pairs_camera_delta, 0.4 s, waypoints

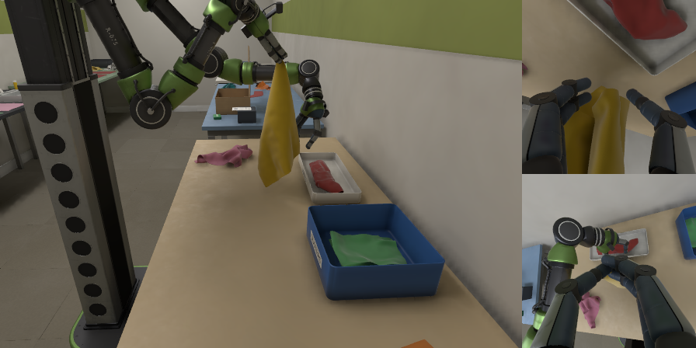R 59 -350 983, 60 60 54, 6 64 -77, 0, tips 0 -4 143, 12 -2 144, -12 5 146. L 141 -111 1136, -29 94 21, 57 34 -75, 49, tips 0 34 145, 12 -33 147, -12 -32 147. Base. Camera 524, 0 -91 -40

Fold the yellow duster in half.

R: position x=-1 y=+0 z=+0 grip=+1 thumb thumb_x=+0 thumb_y=+24 thumb_z=-15 index index_x=+0 index_y=-17 index_z=-10 middle middle_x=+0 middle_y=-22 middle_z=-11 | L: position x=-25 y=+12 z=-13 rotation rx=-0.5 ry=+3.0 rz=+1.1 grip=+1 thumb thumb_x=+0 thumb_y=+0 thumb_z=+0 index index_x=+0 index_y=+0 index_z=+0 middle middle_x=+0 middle_y=+0 middle_z=+0 | base forward=+0 left=+0 turn_left=+0.0
